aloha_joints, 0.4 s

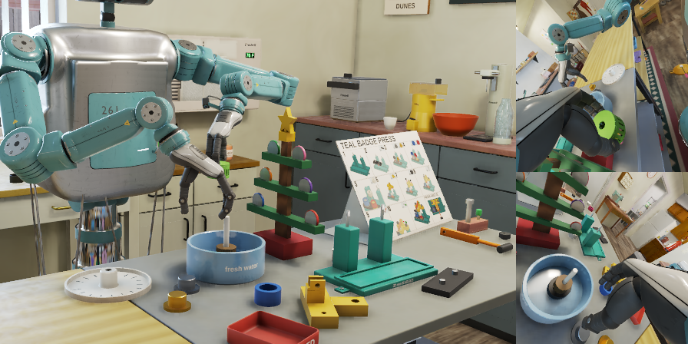R joints 51 20 -42 95 39 -79 11, 545 -76 155, -1 0 -100, 82 57 -1, 66, tips 15 6 125, 22 87 125, 4 87 125. L joints 66 62 -71 141 63 -61 20, 340 136 193, 0 1 -100, -53 85 0, 50, tips 15 -14 124, 21 -78 125, 4 -78 125. Torso joints 344. Base. Camera 1558 -922 488, -70 69 -19, 70 72 3
[1.144, 1.085, -1.236, 2.463, 1.101, -1.061, 0.356, 0.52, 0.015, -0.014, 0.124, 0.021, -0.078, 0.125, 0.004, -0.078, 0.125, 0.882, 0.341, -0.735, 1.657, 0.677, -1.379, 0.188, 0.69, 0.015, 0.006, 0.125, 0.022, 0.087, 0.125, 0.004, 0.087, 0.125, 0.344, 0.000, 0.000, 0.000]

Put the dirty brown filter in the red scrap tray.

[1.145, 1.082, -1.236, 2.462, 1.102, -1.063, 0.358, 0.36, 0.016, -0.030, 0.122, 0.021, -0.068, 0.124, 0.004, -0.073, 0.124, 0.889, 0.182, -0.823, 1.611, 0.529, -1.383, 0.311, 0.69, 0.015, 0.006, 0.125, 0.022, 0.087, 0.125, 0.004, 0.087, 0.125, 0.344, 0.000, 0.000, 0.000]
